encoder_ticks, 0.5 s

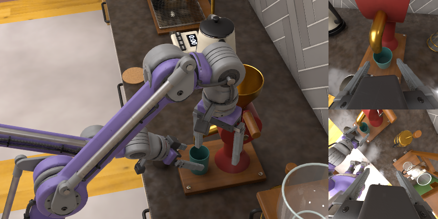R joints 39 19 43 5 84 -39, 354 -448 382, 0 0 -100, 0 -100 0, 80. L joints -45 26 110 -27 44 30, 512 -287 92, 64 -30 -71, -43 -90 0, 80. Torso joints 290. Camera -265 -761 1204, 57 41 -71, 55 -83 -4
2494,2269,2537,2103,3005,1599,80,1531,2348,3298,1746,2543,2392,80,290

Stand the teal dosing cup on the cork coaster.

2494,2269,2537,2103,3005,1599,80,1550,2440,3316,1764,2535,2368,80,290
